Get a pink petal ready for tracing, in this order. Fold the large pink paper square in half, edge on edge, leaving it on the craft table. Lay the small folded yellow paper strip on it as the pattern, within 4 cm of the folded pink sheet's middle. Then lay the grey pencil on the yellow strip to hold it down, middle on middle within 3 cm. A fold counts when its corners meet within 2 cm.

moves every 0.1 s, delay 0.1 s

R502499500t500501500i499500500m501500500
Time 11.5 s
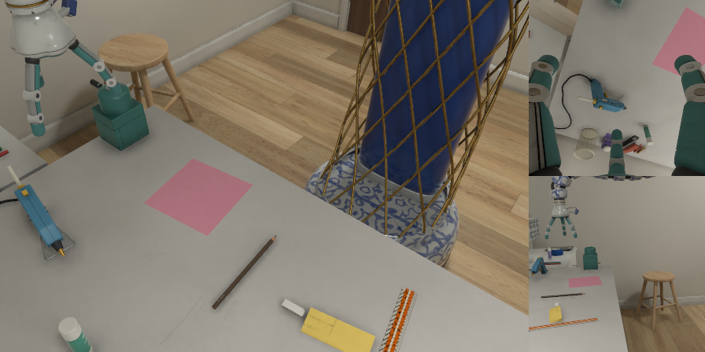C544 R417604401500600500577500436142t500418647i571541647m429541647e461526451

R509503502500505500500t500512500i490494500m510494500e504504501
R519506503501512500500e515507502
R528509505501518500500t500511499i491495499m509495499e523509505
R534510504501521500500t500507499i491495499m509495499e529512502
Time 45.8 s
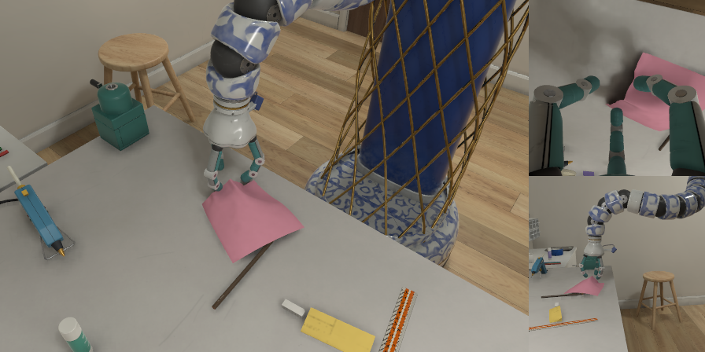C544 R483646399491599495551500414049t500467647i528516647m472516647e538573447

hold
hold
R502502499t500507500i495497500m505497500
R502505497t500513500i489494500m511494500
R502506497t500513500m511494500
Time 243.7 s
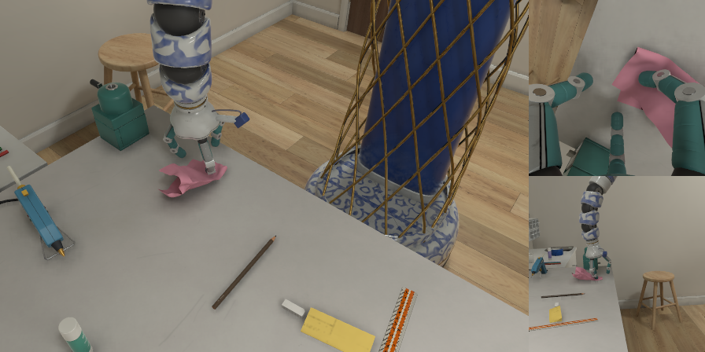C544 R467651420501598519440516422066t500459646i536517646m465521647e474525441

R494503504i500507502
R495503504i500508502
R496503503
Ri500509502
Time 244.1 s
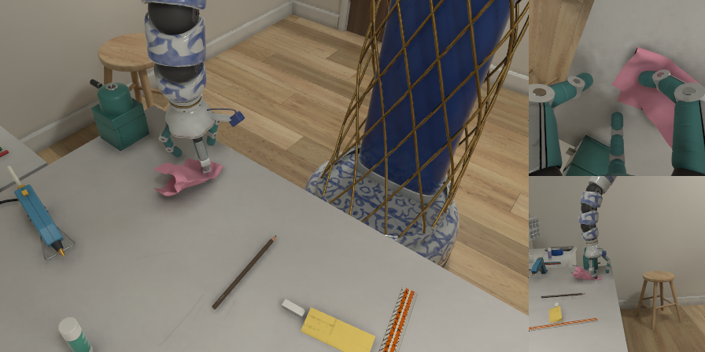C544 R465651421501598519440516422065t500459646i536517646m465521647e473525441

R500503502i500509502
Ri500510502
Ri500510502
Ri501510502
Ri501510502
Ri502510502e500511506
hold
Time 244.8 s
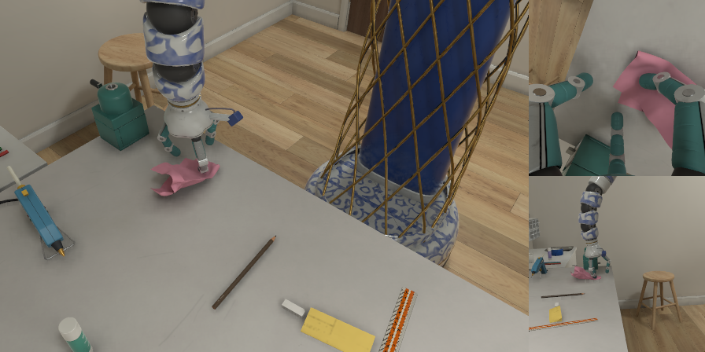C544 R465651421501598519440516422065t500459646i534520646m465521647e472525442

Ri503509502e501515513
Ri504509502e502516513
hold
Ri505508502e502516509
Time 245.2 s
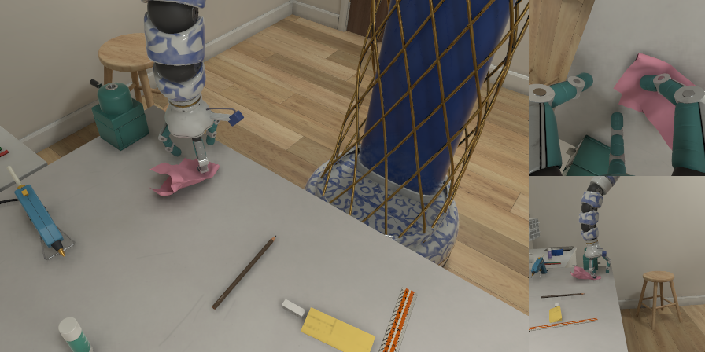C544 R465651421501598519440516422065t500459646i533522646m465521647e472527445

Ri506508502e504517511
hold
Ri508507503e504515509
Ri508506503e505516508
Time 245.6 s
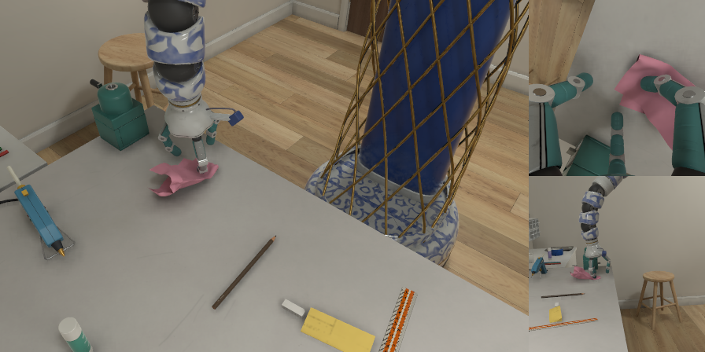C544 R465651421501598519440516422065t500459646i533523646m465521647e472531449

Ri508506503e506518509
Re507518508
Ri510506503e508518508
hold
